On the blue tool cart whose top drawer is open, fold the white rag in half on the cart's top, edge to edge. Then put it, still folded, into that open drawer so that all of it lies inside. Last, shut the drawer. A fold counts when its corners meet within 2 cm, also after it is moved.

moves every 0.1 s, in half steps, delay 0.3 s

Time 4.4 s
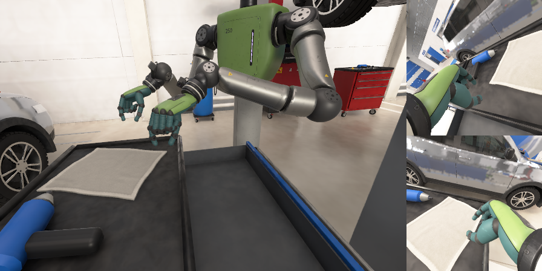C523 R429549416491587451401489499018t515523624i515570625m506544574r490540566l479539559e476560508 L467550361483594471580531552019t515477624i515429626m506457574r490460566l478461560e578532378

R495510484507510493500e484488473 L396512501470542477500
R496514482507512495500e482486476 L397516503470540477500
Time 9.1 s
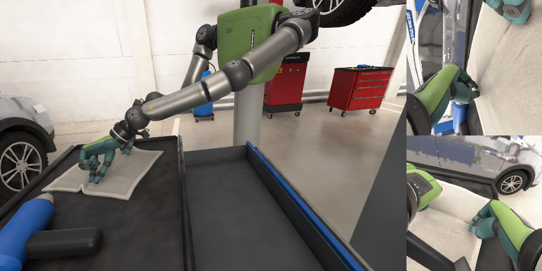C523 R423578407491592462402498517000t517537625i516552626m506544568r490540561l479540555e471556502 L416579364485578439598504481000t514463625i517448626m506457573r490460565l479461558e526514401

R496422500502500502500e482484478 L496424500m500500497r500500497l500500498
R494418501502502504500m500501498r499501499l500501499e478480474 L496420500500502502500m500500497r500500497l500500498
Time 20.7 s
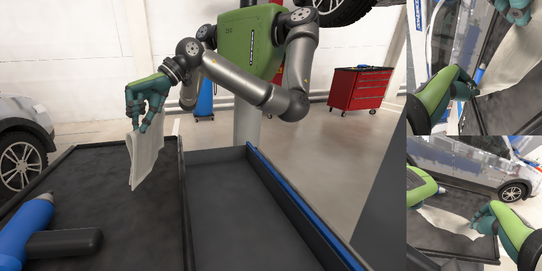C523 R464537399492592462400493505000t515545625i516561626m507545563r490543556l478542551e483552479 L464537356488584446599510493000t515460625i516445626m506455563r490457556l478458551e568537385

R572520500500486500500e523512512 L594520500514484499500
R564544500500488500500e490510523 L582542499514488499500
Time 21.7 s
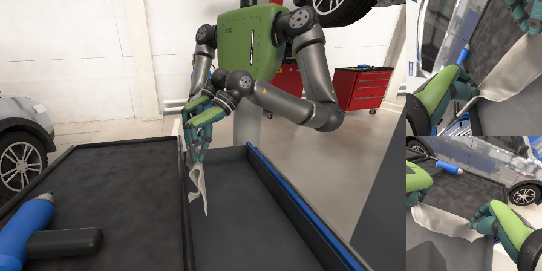C523 R490565400497593462401493489000t515545625i516561626m507545563r490543556l478542551e487560494 L496565357495592461599510511000t515460625i516445626m506455563r490457556l478458551e601550396

R560560507 L560560507
R559558509 L560558507
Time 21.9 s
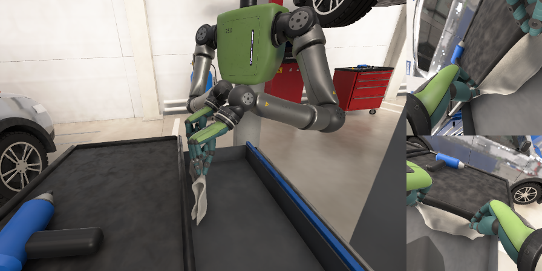C523 R493574400497593462401493489000t515545625i516561626m507545563r490543556l478542551e490561497 L500575357496592462599509511000t515460625i516445626m506455563r490457556l478458551e606552399

R559558509500500498500 L559558509500498498500
R561558509e524504502 L561560509
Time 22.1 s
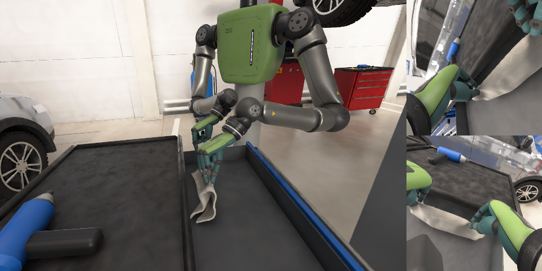C523 R500581401498593462401493488000t515545625i516561626m507545563r490543556l478542551e494563499 L506582358495592462599509511000t515460625i516445626m506455563r490457556l478458551e614552402

R557556509e501498488 L557558509
R555556509e492494479 L556556507
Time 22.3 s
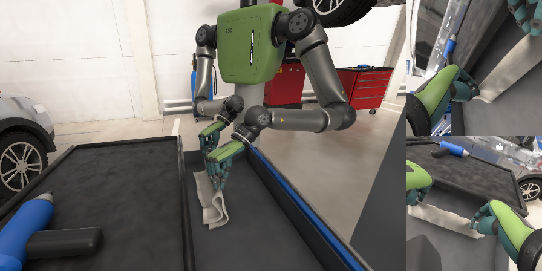C523 R506588402498593462401493488000t515545625i516561626m507545563r490543556l478542551e498564500 L512588359496592462599509511000t515460625i516445626m506455563r490457556l478458551e620551405

R545546508e490492477 L546546506
R532532505e492494479 L532532505
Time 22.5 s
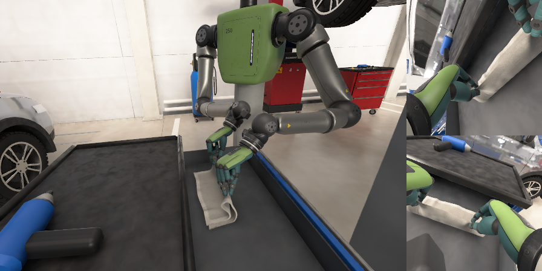C523 R513594403499593462401494488000t515545625i516561626m507545563r490543556l478542551e499563499 L519595360496592462599509512000t515460625i516445626m506455563r490457556l478458551e626550408

R518518504e493496487 L518520504
hold
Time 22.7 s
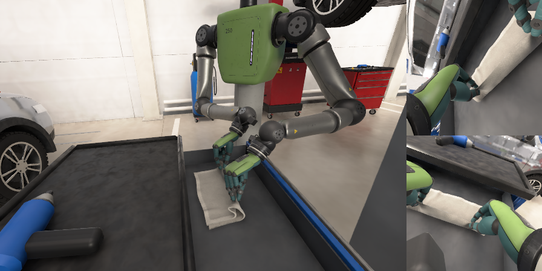C523 R519600404499592462401494488000t515545625i516561626m507545563r490543556l478542551e498563497 L525601361496592462599509512000t515460625i516445626m506455563r490457556l478458551e630549410

hold
R498500500502500498500
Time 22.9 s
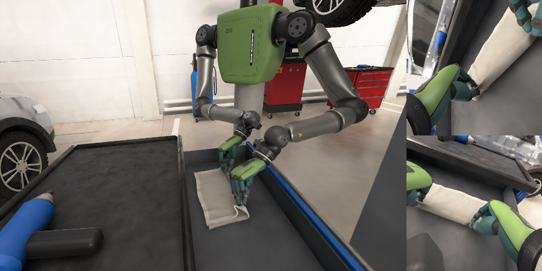C523 R522603404499592462401494488000t515545625i516561626m507545563r490543556l478542551e497562495 L528604361496592462599509512000t515460625i516445626m506455563r490457556l478458551e632549411

hold
Rt505538478 L500500500i509539477
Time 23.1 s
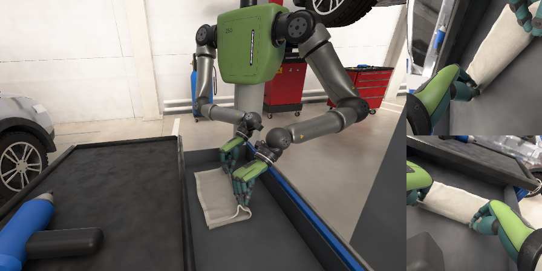C523 R522603405499592462401494488000t515545625i516561626m507545563r490543556l478542551e497562495 L528604361496592462599509512000t515460625i516445626m506455563r490457556l478458551e632549411

Rt502524488i504474489m500500501r500499501l500500501 Lt504468483i506533482m500500502r500501501l501501501
R500498500t500485502i500508502m500498504r500500504l501499503e489496493 L500498500t502491494i502510494m500500504r500502503l501502503
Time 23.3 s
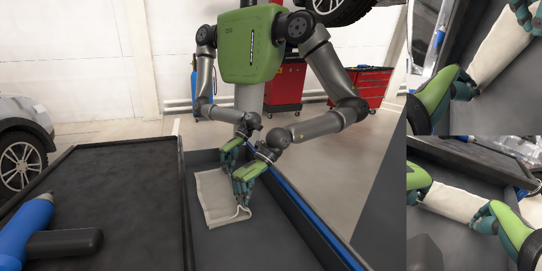C523 R522603405499593463401495488000t515545625i516561626m507545563r490543556l478542551e497562495 L528604361496592462599509512000t515460625i516445626m506455563r490457556l478458551e632549411

Rt499450500i498536500m500499509r500499506l501498507e487496491 Lt500512499i499487500m500500506r500504507l501503506
R498498498t500446499i498546498m500499506r500498508l500498505 L500498500t500516499i498484499m500502506r500502508l500501505
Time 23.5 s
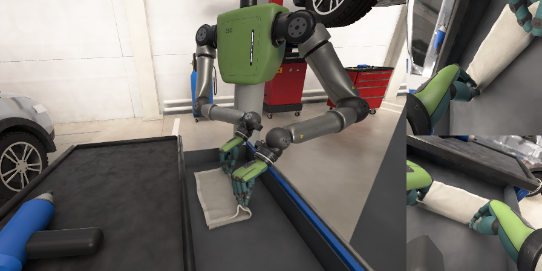C523 R522603405499593463401495488000t516545625i516561626m507545563r490543556l478542551e497562495 L528604361496592462599509512000t515460625i516445626m506455563r490457556l478458551e632549411

R500498500t500455495i499537495m500500506l500499503 L500498500t500518500i498482499m500500504l500501503
Rt500481496i500515497m500500504l500500502 L500498500t500510500i499491499m500500502r500499503l500500502
